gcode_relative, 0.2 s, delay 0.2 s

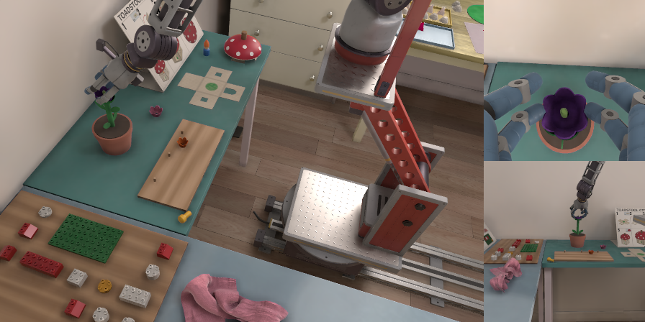R 802 373 226, 70 6 -71, 9 -100 0, 42, tips 18 -29 147, 18 29 147, -18 29 147, -18 -29 147. Camera 236 1086 938, 13 -64 -76, -95 -29 8

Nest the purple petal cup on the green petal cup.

G91 G1 X0.0 Y0.0 Z0.0 A0.0 B0.0 C0.0 S58.9
M100 (thumb) 0.0 -6.4 0.0
M100 (index) 0.0 6.4 0.0
M100 (middle) 0.0 8.3 -1.0
M100 (ring) 0.0 -9.4 -1.0
